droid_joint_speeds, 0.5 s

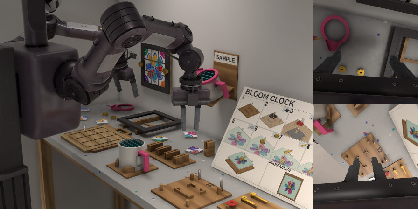R joints 23 133 -19 127 -71 36 69, 307 -426 192, 0 0 -100, 76 -65 0, 28. L joints 115 30 -124 72 -63 17 130, 657 230 118, 27 -2 -96, -8 -100 0, 110. Torso joints 685. Base. Camera -735 -1267 652, 70 66 -28, 69 -73 0

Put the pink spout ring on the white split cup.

[0.00, 0.00, 0.00, 0.00, 0.00, 0.01, 0.00, 0.75, -0.33, 0.10, -0.02, -0.59, 0.33, 0.05, -0.55, 0.00, -0.002, 0.000, 0.000, 0.000]
